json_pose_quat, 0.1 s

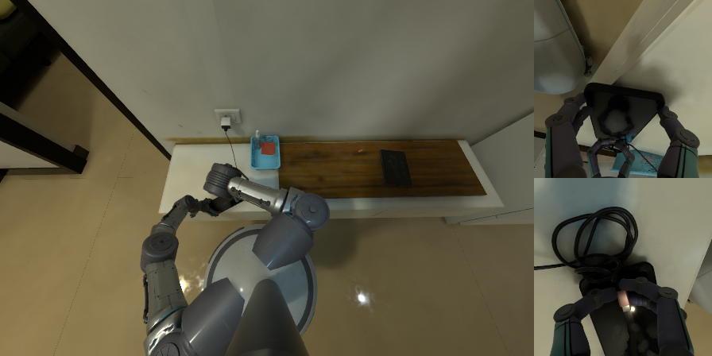R 315 -151 11, -13 -16 -98, -89 45 4, 5, tips 0 -11 84, 8 2 86, -8 9 84. L 355 -31 14, -13 -41 -91, 98 -21 -4, 69, tips 0 41 96, 8 -41 97, -8 -37 97. Camera 22 -43 831, 29 -30 -91, -72 -69 0
{"right": {"position": [0.315, -0.151, 0.011], "rotation": [0.098, 0.525, -0.845, 0.035], "gripper": 0.005, "thumb": [0.000, -0.011, 0.084], "index": [0.008, 0.002, 0.086], "middle": [-0.008, 0.009, 0.084]}, "left": {"position": [0.355, -0.031, 0.014], "rotation": [0.121, 0.757, 0.616, -0.181], "gripper": 0.069, "thumb": [0.000, 0.041, 0.096], "index": [0.008, -0.041, 0.097], "middle": [-0.008, -0.037, 0.097]}}

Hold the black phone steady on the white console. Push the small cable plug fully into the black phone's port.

{"right": {"position": [0.312, -0.163, 0.011], "gripper": 0.000, "thumb": [0.000, -0.003, 0.079], "index": [0.008, -0.007, 0.080], "middle": [-0.008, 0.006, 0.082]}, "left": {"gripper": 0.054, "thumb": [0.000, 0.007, 0.092], "index": [0.008, -0.005, 0.094], "middle": [-0.008, -0.015, 0.096]}}
